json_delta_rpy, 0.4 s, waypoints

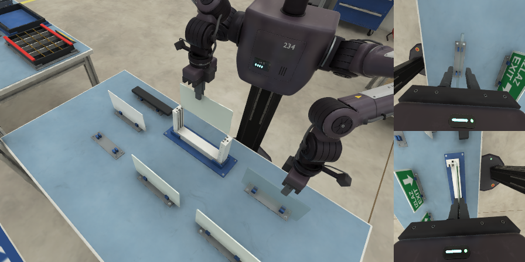R 372 -167 264, 1 4 -100, -98 20 0, 2. L 480 199 146, 0 0 -100, 98 -20 0, 30. Base. Camera 883 71 762, -57 -27 -77, -47 88 4

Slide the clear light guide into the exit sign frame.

{"right": {"position": {"x": 1.8, "y": 0.9, "z": -10.0}, "grip": 0.00}, "left": {"position": {"x": 0.9, "y": -1.8, "z": -24.0}, "grip": 0.17}}
